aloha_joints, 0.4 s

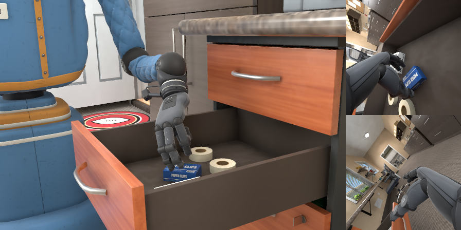R joints -10 11 -7 126 21 -7 76, 511 -162 254, 63 78 -1, 78 -63 -3, 96, tips 17 -13 122, 29 106 123, 6 107 125, -18 107 121. L joints 21 15 -4 97 28 -56 -50, 600 266 53, 28 23 -93, -70 72 -3, 72, tips 17 -2 124, 28 -90 125, 6 -91 125, -13 -41 67. Torso joints 117. Camera 1250 -68 331, -87 43 -25, 45 89 -4
[0.374, 0.262, -0.076, 1.690, 0.489, -0.974, -0.868, 0.75, 0.017, -0.002, 0.124, 0.028, -0.090, 0.125, 0.006, -0.091, 0.125, -0.013, -0.041, 0.067, -0.176, 0.192, -0.130, 2.197, 0.367, -0.118, 1.324, 1.00, 0.017, -0.013, 0.122, 0.029, 0.106, 0.123, 0.006, 0.107, 0.125, -0.018, 0.107, 0.121, 0.117]

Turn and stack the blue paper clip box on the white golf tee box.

[0.374, 0.239, -0.073, 1.591, 0.496, -0.888, -0.921, 0.75, 0.017, -0.002, 0.123, 0.027, -0.091, 0.125, 0.006, -0.091, 0.125, -0.013, -0.041, 0.067, -0.177, 0.192, -0.129, 2.199, 0.367, -0.118, 1.324, 1.00, 0.017, -0.013, 0.122, 0.029, 0.106, 0.124, 0.006, 0.107, 0.125, -0.018, 0.107, 0.121, 0.117]
